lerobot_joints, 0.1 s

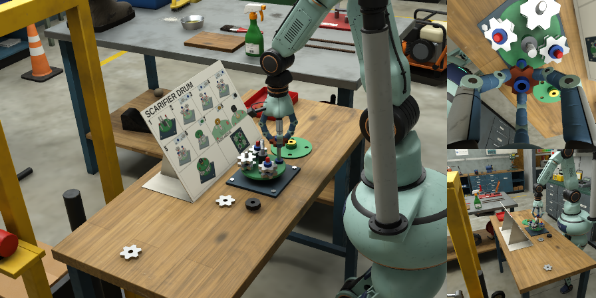R joints 5 2 136 1 35 55, 301 -28 124, 0 0 -100, 48 -88 0, 36, tips 0 -26 146, 23 13 145, -22 13 146. Torso joints 278. Base. Camera -364 1314 975, 47 -73 -50, -86 -51 -7
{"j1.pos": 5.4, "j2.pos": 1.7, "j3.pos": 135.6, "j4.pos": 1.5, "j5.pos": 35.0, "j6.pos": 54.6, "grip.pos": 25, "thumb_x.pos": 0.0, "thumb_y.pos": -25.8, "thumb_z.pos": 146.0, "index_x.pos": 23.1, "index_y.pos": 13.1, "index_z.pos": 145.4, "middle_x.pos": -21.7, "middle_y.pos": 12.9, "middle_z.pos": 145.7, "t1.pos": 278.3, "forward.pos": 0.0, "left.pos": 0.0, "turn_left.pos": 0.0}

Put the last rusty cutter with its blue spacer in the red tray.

{"j1.pos": 7.9, "j2.pos": 0.3, "j3.pos": 132.8, "j4.pos": 1.9, "j5.pos": 39.6, "j6.pos": 51.9, "grip.pos": 14, "thumb_x.pos": 0.0, "thumb_y.pos": -11.8, "thumb_z.pos": 141.0, "index_x.pos": 6.1, "index_y.pos": 4.1, "index_z.pos": 138.4, "middle_x.pos": -4.7, "middle_y.pos": 2.9, "middle_z.pos": 137.7, "t1.pos": 278.3, "forward.pos": 0.0, "left.pos": 0.0, "turn_left.pos": 0.0}
